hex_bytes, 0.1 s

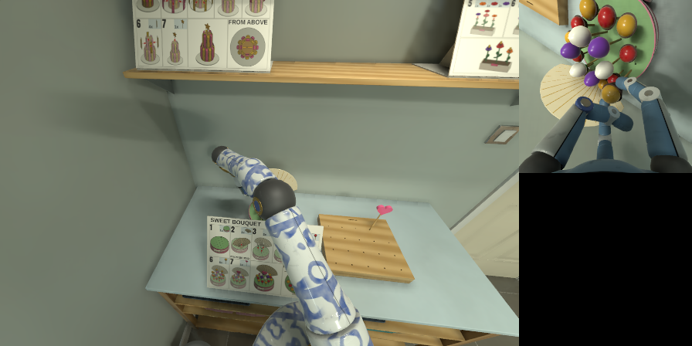R -17 600 609, 47 86 21, -86 39 32, 36, tips 0 28 103, 24 12 151, -20 10 150. Base. Camera 1628, 0 64 77, 100 0 0

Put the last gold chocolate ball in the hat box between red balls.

81481382D80A8017FFD9D800800800800800800800800800800800800
